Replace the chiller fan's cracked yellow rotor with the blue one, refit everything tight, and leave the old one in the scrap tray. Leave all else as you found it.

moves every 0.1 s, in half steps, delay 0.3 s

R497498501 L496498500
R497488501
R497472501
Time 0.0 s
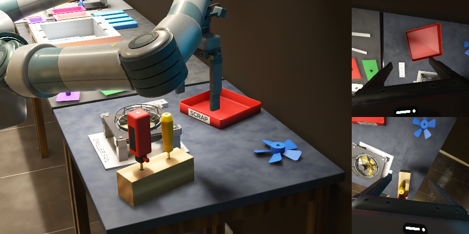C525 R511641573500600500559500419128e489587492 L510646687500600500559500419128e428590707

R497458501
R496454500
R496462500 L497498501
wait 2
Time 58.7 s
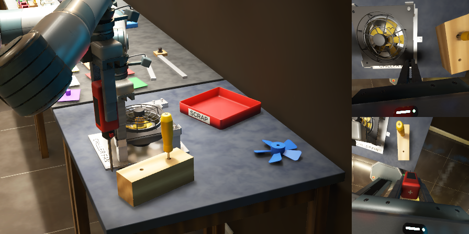C525 R461630530500600500550500414042e445574447 L459677597500600500548500412008e440612679

L508434580500502500500
L512452615500506500500
L516474636500506500500
L516492643500506500500
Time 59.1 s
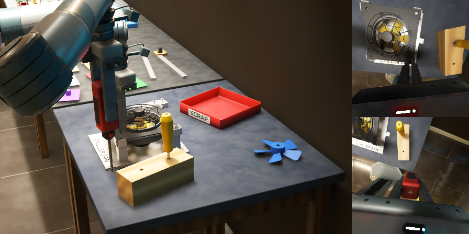C525 R461630529500600500550500414042e445574447 L459669598500600500558500419008e439607681

L517504646500506500500
L517510646503506499500e430512593
L517514646503506499500e426508588
L515520645503506499500
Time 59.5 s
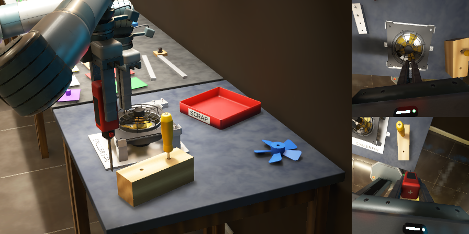C525 R460630530500600500550500414042e445574447 L462663619500600499555500417008e430605697

L516524643500506500500
L517528641500506500500
L517534641500506500500
L517542639501506498500
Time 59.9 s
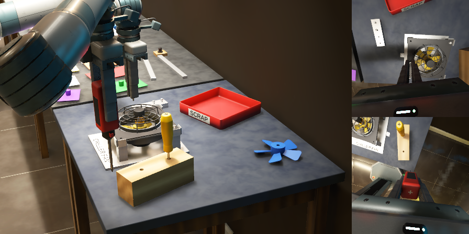C525 R460630530500600500550500414042e445574447 L465666643500600500552500415008e417607713

L515548633501506498500
L512558612501506498500
L509562585503506499500
L503558549e482526510
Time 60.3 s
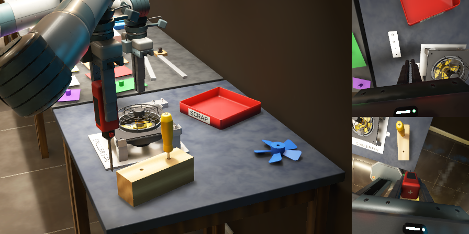C525 R461630530500600500550500414042e445574447 L468672667500600499549500413008e405612724

L503548523e493518503
L499536506
L497524501
L498514499
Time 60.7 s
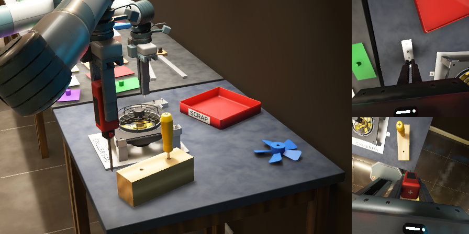C525 R460630530500600500550500414042e445574447 L470682683500600500546500411008e398617728

hold
hold
hold
hold
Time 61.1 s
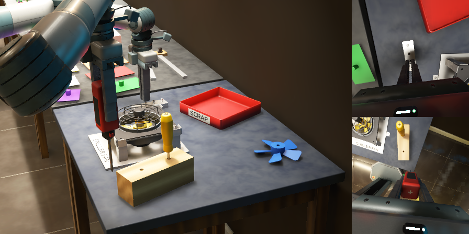C525 R460630530500600500550500414042e445574447 L471687684500600500546500411008e398619728

L497500501
L497504501
L497510501
L497512501
L497514501
L498512499
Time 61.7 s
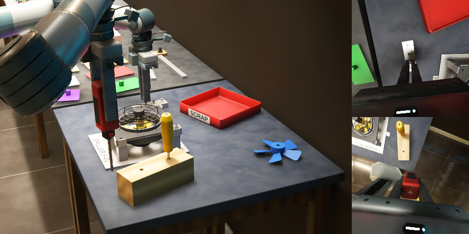C525 R460630530500600500550500414042e445574447 L471688684500600500546500411008e398619728

L498512499
hold
L497498501
hold
